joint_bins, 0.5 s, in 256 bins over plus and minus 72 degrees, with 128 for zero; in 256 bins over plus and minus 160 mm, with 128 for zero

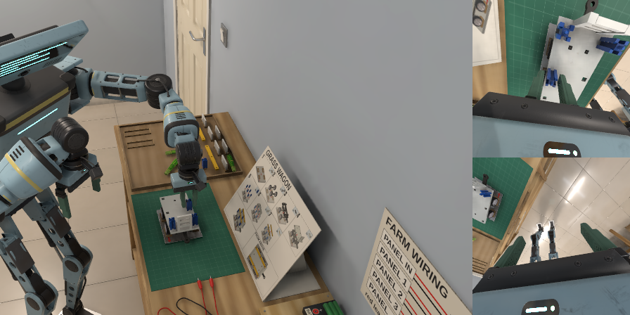R joints 113 38 -67 100 -80 115 -115, 458 -195 330, 0 0 -100, 0 -100 0, 110. L joints 109 24 -105 72 96 -77 0, 581 161 93, 0 0 -100, -73 -69 0, 28. Torso joints 473. Base. Camera 1216 -944 1220, -32 74 -59, 91 42 5

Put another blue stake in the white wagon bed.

128 128 128 128 128 128 128 255 135 134 132 136 130 120 129 65 128 128 128 128
